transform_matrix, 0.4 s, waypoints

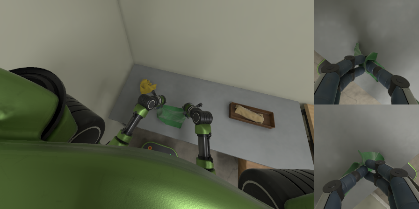R 421 -91 1035, 21 0 -98, -65 -74 -14, 0, tips 0 -6 146, 12 6 148, -12 1 146. L 420 103 1036, 21 0 -98, 67 -73 14, 0, tips 0 6 147, 12 -11 147, -12 -10 147. Base. Head 18 66. Camera 89 18 1804, 39 13 -91, 30 -95 0
right matrix: 0.729 -0.653 0.207 0.421 -0.668 -0.745 0.004 -0.091 0.152 -0.141 -0.978 1.035; gripper: 0.000; thumb: 0.000 -0.006 0.146; index: 0.012 0.006 0.148; middle: -0.012 0.001 0.146
left matrix: 0.716 0.667 0.205 0.420 0.681 -0.732 0.005 0.103 0.153 0.136 -0.979 1.036; gripper: 0.000; thumb: 0.000 0.006 0.147; index: 0.012 -0.011 0.147; middle: -0.012 -0.010 0.147
base: 0.000 0.000 0.000
head: 0.310 1.145

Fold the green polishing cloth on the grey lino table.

right matrix: 0.732 -0.646 0.218 0.462 -0.662 -0.750 0.000 -0.091 0.163 -0.144 -0.976 1.009; thumb: 0.000 0.002 0.142; index: 0.012 -0.003 0.144; middle: -0.012 -0.002 0.144
left matrix: 0.717 0.662 0.216 0.461 0.678 -0.735 0.001 0.103 0.159 0.145 -0.976 1.008; thumb: 0.000 -0.005 0.141; index: 0.012 -0.003 0.145; middle: -0.012 -0.003 0.144
